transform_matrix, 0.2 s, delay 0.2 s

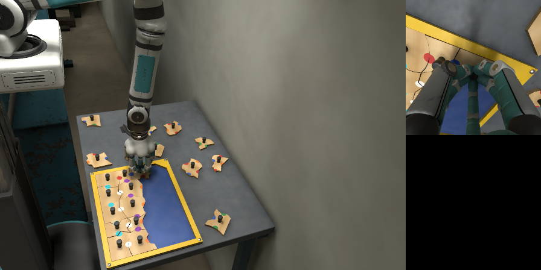R 368 -76 877, 0 0 -100, 87 -49 0, 10, tips 0 -13 146, 13 -5 145, 8 11 146, -8 10 146, -12 -4 145. Base. Camera 219 -977 1751, 31 73 -62, 94 -32 9
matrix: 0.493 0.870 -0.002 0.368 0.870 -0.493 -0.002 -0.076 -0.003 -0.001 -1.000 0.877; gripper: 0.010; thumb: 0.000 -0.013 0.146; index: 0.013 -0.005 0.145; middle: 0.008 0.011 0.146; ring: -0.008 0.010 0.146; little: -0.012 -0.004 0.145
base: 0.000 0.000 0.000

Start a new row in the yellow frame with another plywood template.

matrix: 0.493 0.870 -0.002 0.368 0.870 -0.493 -0.002 -0.076 -0.003 -0.001 -1.000 0.875; gripper: 0.014; thumb: 0.000 -0.016 0.146; index: 0.015 -0.005 0.145; middle: 0.009 0.013 0.147; ring: -0.009 0.012 0.146; little: -0.013 -0.004 0.145
